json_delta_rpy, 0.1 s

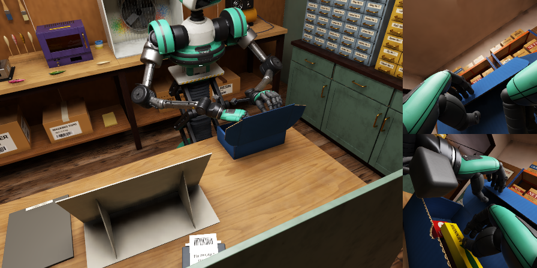R 587 -10 869, 38 41 -83, 56 61 56, 4, tips 15 38 124, 21 57 125, 4 57 125, -13 57 121, -28 59 109. L 651 47 975, 94 -14 -30, -29 4 -96, 36, tips 15 -21 124, 21 -72 126, 4 -72 125, -13 -73 122, -27 -75 109. Base. Camera 1452 -563 1584, -76 29 -58, 40 92 -6

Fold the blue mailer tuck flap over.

{"right": {"grip": 0.22}}
